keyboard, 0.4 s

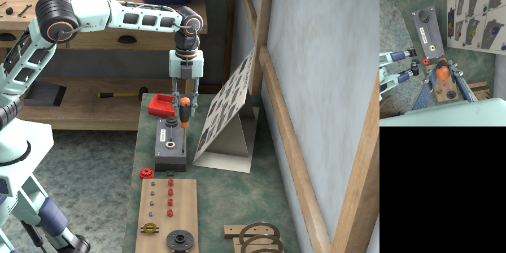R 6 809 1297, -1 100 0, 100 1 5, 32. Base. Camera 1051, 1 56 83, 100 -3 0

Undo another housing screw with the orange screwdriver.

> a2 r1 w1 e49 x32
